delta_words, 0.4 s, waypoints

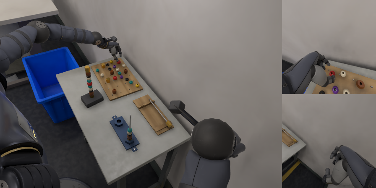R 216 510 266, 0 100 0, 78 0 62, 21, tips 16 22 106, 17 73 107, 6 44 74, -10 40 66, -22 39 59. L -90 835 1067, 35 93 -13, -34 0 -94, 21, tips 16 -22 124, 15 -72 125, 6 -43 74, -10 -40 66, -21 -40 59. Base. Camera 895, 5 74 67, 100 -6 0

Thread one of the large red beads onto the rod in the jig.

R right 0 close 1t500501500i501500500m500500499r500500499l501499500 L down 31 near 1 ccw 1 close 1t500500500i500501500m500500500r500500500l500500500
